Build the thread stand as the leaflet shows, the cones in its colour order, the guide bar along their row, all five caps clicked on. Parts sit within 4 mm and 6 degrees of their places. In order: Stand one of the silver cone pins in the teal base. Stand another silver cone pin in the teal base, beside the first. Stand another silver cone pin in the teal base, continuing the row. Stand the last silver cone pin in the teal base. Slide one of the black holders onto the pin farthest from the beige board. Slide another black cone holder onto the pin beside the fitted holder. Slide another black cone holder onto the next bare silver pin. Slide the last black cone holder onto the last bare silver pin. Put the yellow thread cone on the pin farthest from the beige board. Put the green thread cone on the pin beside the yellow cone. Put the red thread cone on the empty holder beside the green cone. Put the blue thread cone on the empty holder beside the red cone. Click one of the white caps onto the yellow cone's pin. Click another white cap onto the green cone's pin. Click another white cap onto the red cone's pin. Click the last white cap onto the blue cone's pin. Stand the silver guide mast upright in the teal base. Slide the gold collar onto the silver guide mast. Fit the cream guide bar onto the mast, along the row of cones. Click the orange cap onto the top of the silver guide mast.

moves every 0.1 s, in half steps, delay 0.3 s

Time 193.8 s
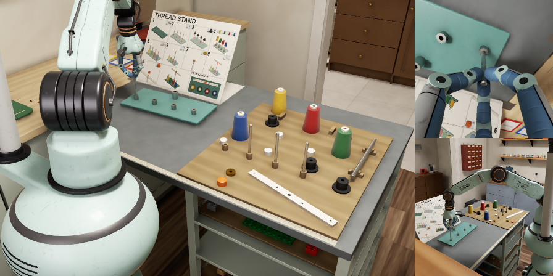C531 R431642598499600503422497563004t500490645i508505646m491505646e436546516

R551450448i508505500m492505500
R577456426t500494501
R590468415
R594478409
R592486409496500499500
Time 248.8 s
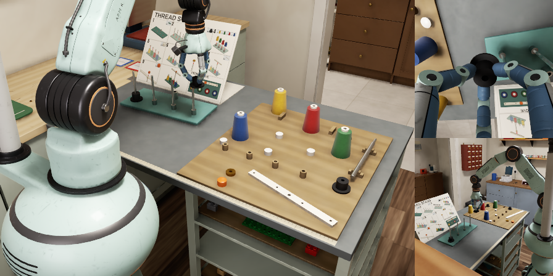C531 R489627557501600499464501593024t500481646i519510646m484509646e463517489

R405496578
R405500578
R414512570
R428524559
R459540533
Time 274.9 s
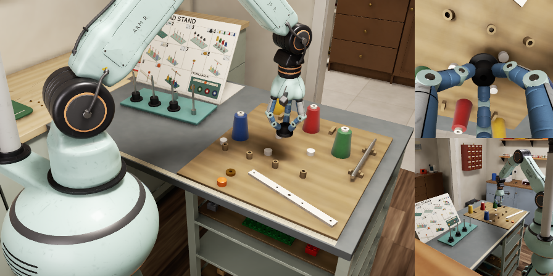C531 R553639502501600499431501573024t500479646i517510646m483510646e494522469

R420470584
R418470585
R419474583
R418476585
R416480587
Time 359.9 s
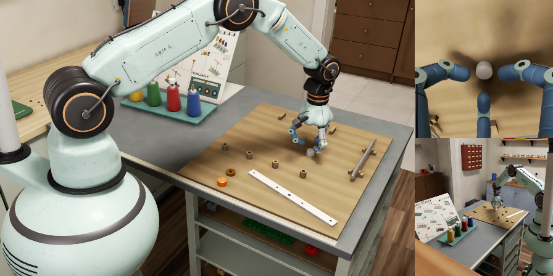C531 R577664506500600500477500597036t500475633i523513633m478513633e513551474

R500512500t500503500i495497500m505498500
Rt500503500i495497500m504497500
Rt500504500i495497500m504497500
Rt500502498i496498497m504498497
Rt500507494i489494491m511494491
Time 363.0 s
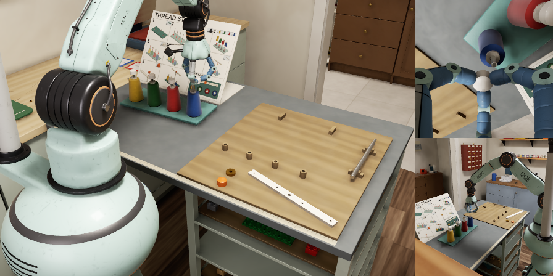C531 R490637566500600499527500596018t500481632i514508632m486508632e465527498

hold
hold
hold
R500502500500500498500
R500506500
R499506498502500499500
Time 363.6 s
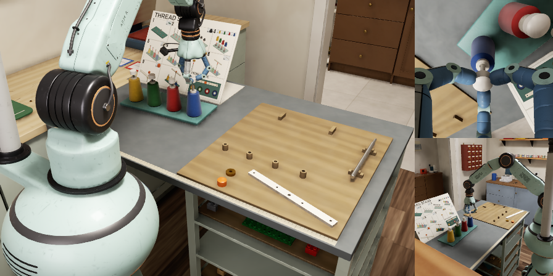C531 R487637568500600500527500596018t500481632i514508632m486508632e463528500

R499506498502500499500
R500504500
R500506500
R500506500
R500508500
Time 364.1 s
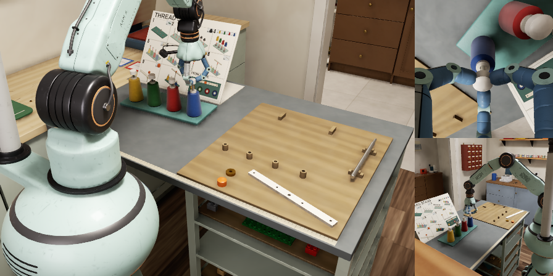C531 R487638568501600501527499596018t500481632i514508632m486508632e463527499

R500508500
R500510500
R500514500
R500518500
R500520500
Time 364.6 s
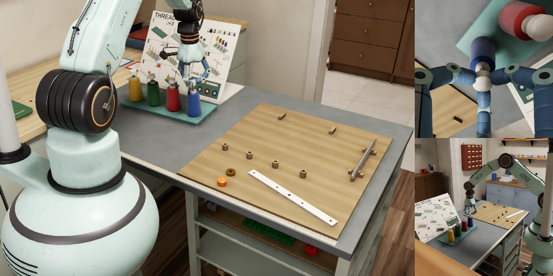C531 R487640568501600501527498596018t500481631i514508632m486508632e463528500

R500524498498500500500
R500528498
R499530498
R498530500
R501492502500500500500i485490489m513490492
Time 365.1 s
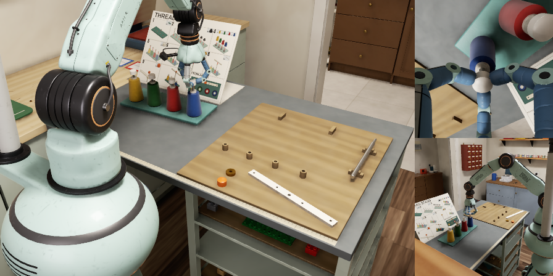C531 R487641568502600502527498596018t500481631i515508631m486508630e463528500

hold
Ri484491488m514490490
R500500500m515490487
hold
hold
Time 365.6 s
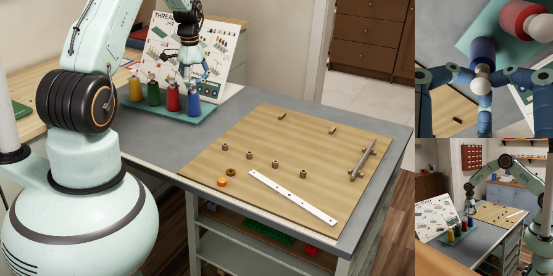C531 R487642568502600501527498596015t500480632i512507630m490508630e463529501

R499498498498500501500
R499498498493500504500
R501498502491500504500
R503498503491500504500
R501498502490500506500
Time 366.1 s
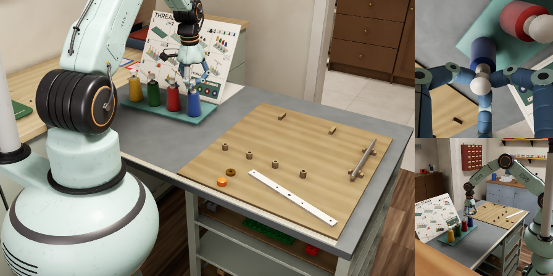C531 R487641568501600500527500596015t500480632i512507630m490508629e463529501

R501498502490500506500i485490489m515489486
R501500502493500503500
hold
hold
R500504500
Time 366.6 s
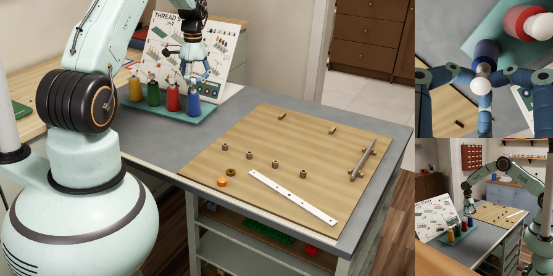C531 R488640568497600491527510596015t500480632i512507630m490508629e465533504

R500506500
R500506500
R500508500
R500510500
R500510500
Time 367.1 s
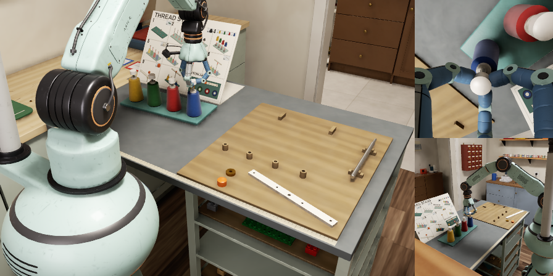C531 R488641568497599491527510596015t500480632i512507630m490508628e465534504

R498510500
R498510500
R500512500
R500514500
R500516500
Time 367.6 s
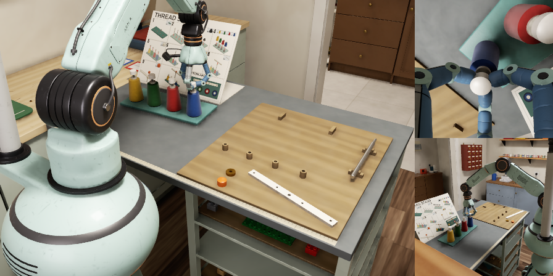C531 R487644568497599491527510596015t500480632i512507630m490508628e465535505

R500518500
R500518500t500514492i486491490
R500518500
R500518500i484492489m513491492
hold
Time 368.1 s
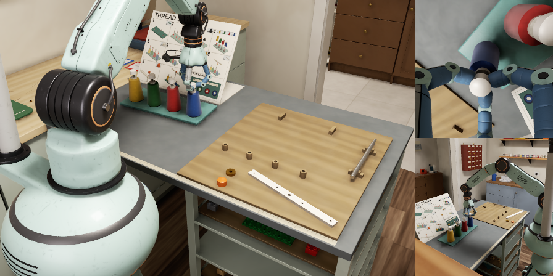C531 R487645568497600491527510596015t500480631i512507629m491507627e465536506

hold
R500506498t500511494i488494494m510493494
R500498500t500504498i496497498m504497498
R502498500t500499500i501500500m500500499
R502494500t500497500i502501500m499501499
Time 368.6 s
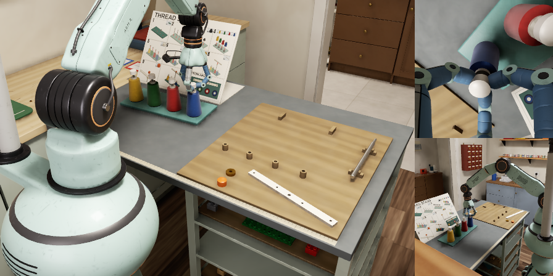C531 R487645568497600491527510596015t500480632i512506627m490507628e465536506

R500472500500502500500t500495499i503502499m497502498
R502444500500508500500t500494500i507505502m491504502
R514420493500522500500t500496500i508505503m489505503
R528410484500536500500t500500501m492503504
R550436473502544500500i503502502
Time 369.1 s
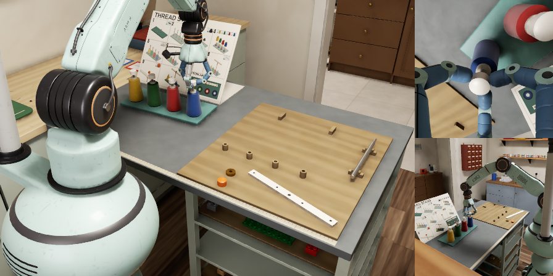C531 R488640568496599490528510595023t500475632i515508628m487509628e465535504

R567472462502550500500
R571502459500554498500
R568520463500554498500m500500501
R562532465500554498500
R559538467500554498500
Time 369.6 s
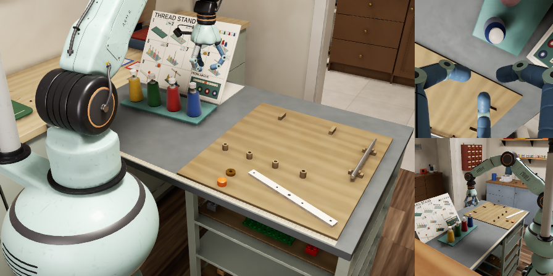C531 R500624562494600494562509578035t500474633i522513632m478513632e468526496

R557542468500552498500
R555544468500552498500
R557548466500554498500i500500501
R560552465501554496500
R567558462501552496500
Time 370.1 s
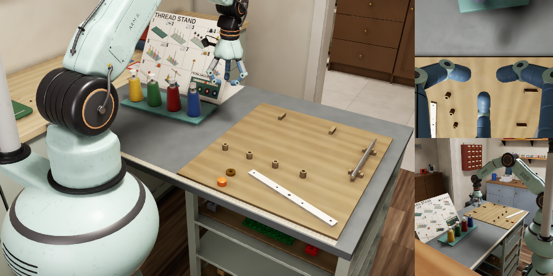C531 R516634553493600498593508537036t500474633i522513632m478513633e478528492

R569560461500548498500
R559548467500534498500
R548536472500520498500
R526518484500510498500
hold
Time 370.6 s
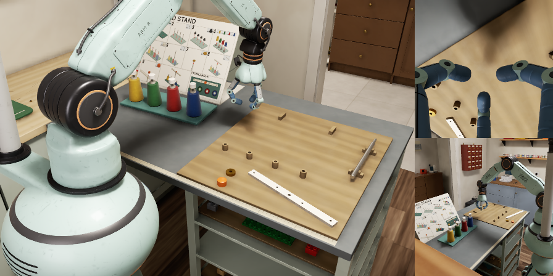C531 R534649543494600501599506489036t500474633i522513633m478513633e489535491

hold
R500500500
hold
B500496500
B500489500
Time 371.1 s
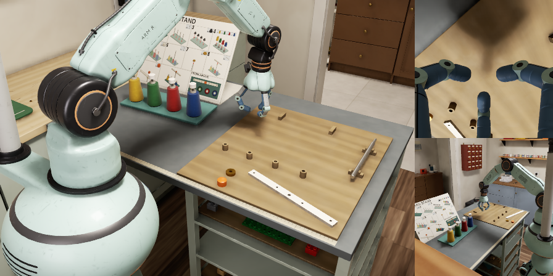C531 R539652540495600502598505483036t500474633i522513633m478513633e493538490

B501482500
R505500497500500500500 B501475500
B501470500
B501469500
B501468500
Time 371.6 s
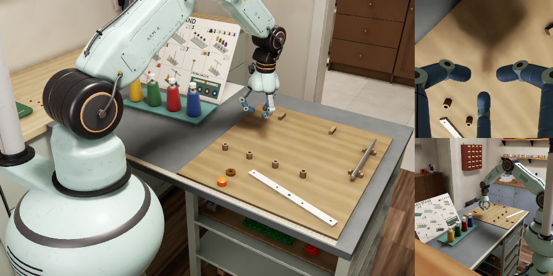C531 R543652537495600501598505483036t500474633i522513633m478513633e496538488

B501470500
B500473500
B500479500
B500486500
R495500503 B501493500
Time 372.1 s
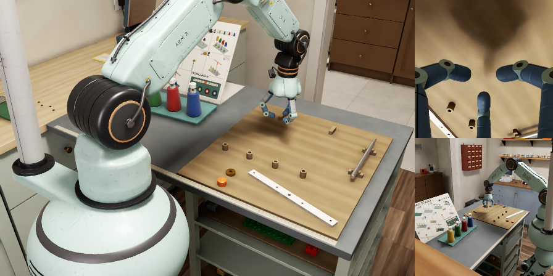C531 R558652528495600501598505483036t500474633i522513633m478513633e511538479

hold
hold
hold
hold
hold
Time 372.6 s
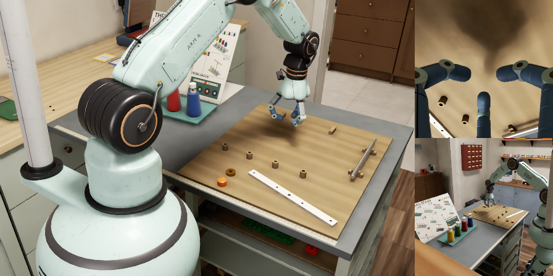C531 R563653525495600501598505483036t500474633i522513633m478513633e517538475

hold
hold
R524502485500510500500
R550502471500522498500
R566502464499536498500
R569502461497548497500
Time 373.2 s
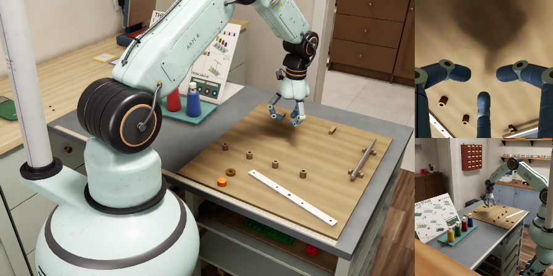C531 R563652525495600501598505483036t500474633i522513633m478513633e516538475

R564504464497554497500
R561502467499556498500
R556502470497556497500
R554502472497556497500
R552504471497556497500
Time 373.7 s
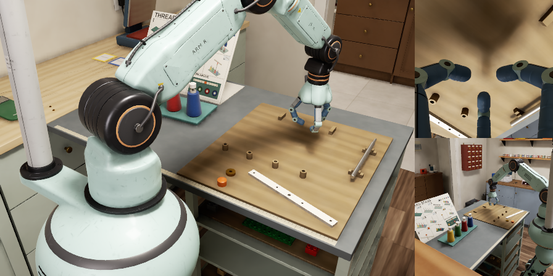C531 R579653516497600501586503449036t500474633i522513633m478513633e524543471

R553504469497556497500
R554506470496556499500
R556506470496554499500
R561512467496554499500
R566516464496552499500
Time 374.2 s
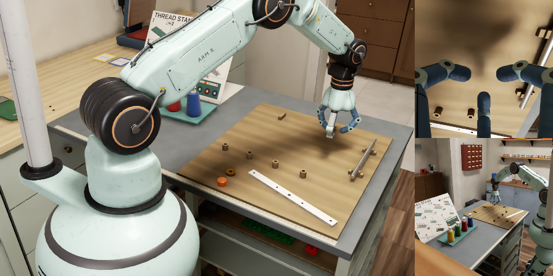C531 R594654508499600499547499412036t500474633i522513633m478513633e532549467

R559526467496542499500
R543530475498530500500
R524522487
R507508497500504500500
R500500500
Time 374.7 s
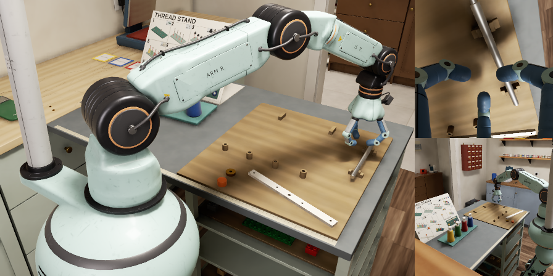C531 R611658499497600496500496400036t500474633i522513633m478513633e541566463

hold
R500502500t500505500i495497500m504497500
R502516500
R501530502t500505500i495497500m505497500
R500530502t500504500i495497500m505498500
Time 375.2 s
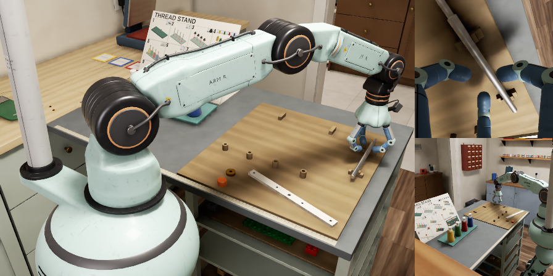C531 R614660497497600496493496400035t500474633i522513633m478513633e543571462

R500522500500500498500i495497500m505498500
R500512500t500503500i495497500m505498500
Rt500504500i495497500m505497500
Rt500504500i500500499m505497500
R500502500t500505500i500500499m505497499
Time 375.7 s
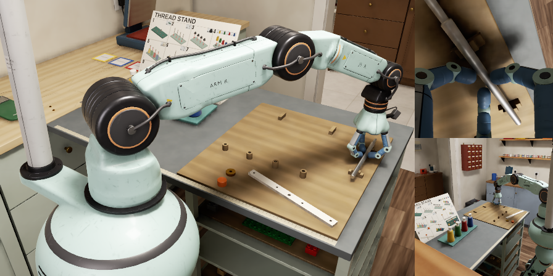C531 R614667497497600496493496400019t500481633i514508633m485509633e543575462

Rt500505500m506497499
Rt500505500m506497499
Rt500505499m506498499
Rt500506499m506498499
Rt500506499
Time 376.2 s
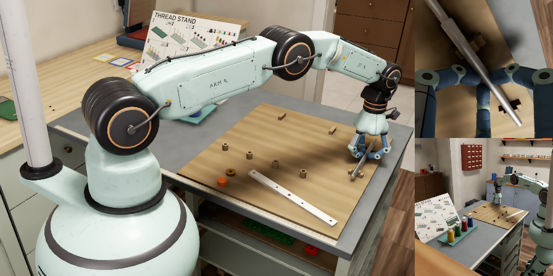C531 R614667497497600496493496400011t500487633i515508633m490505634e543575462

Rt500506499
Rt500504497i495497497m506498496
Rt500507494i490494494m510495492
Rt500504496i494496496m507497495
hold
R502496499500498500500t500505496i493496496m507498494
R498470501502496499500
R488438507505494497500t500506495i492495495m509497493
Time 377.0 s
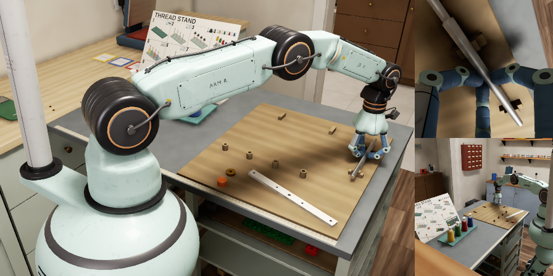C531 R614667498497600496493496400007t500490634i515509633m493502634e543575462

R461414524508488494500
R437408541513482491500t500507495i490494493m510496492
R420416553517476490500i490493493m511497492
R410428557519472490500t500507495i489492492m511497491
R403438561523468489500t500508495m512496491
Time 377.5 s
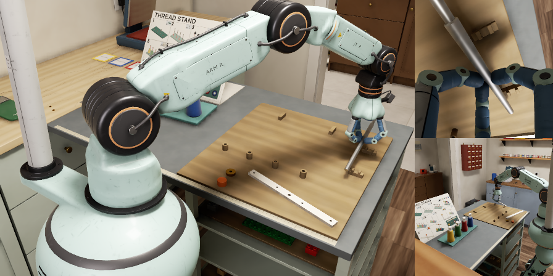C531 R608653501501600501501501400006t500491633i515510633m493501633e539560462

R399446562525466490500t500508494i488491491m513496490
R399454562527464492500i487491490
R401460563530462493500t500509493i487490489m514496489
R400466565534460496500i486489489m515495488
R400470565535458498500t500510492i486489488
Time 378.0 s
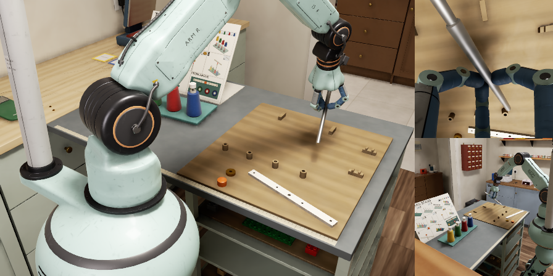C531 R582635518509597524531520407006t500492633i515510633m493501633e520529462

R400474567537456501500i485489488m516495487
R400476565538454505500t500511492i484488487m516495486
R399478569539454507500t500511491m517494485
R403482570538454511500t500512491i483487486
R401484571538454515500i483486485m518494484
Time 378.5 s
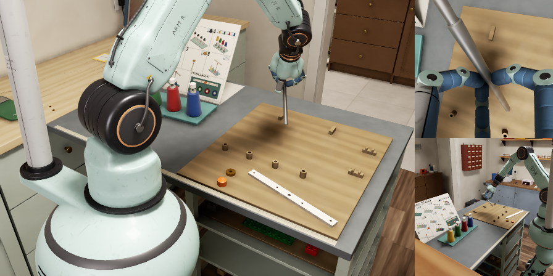C531 R554626537497583555563544437006t500492632i514510633m494501633e507517460

R398486574537454517500t500512490
R398488576537454519500
R400490577534454522500
R398492576531456524500
R398496574527460525500
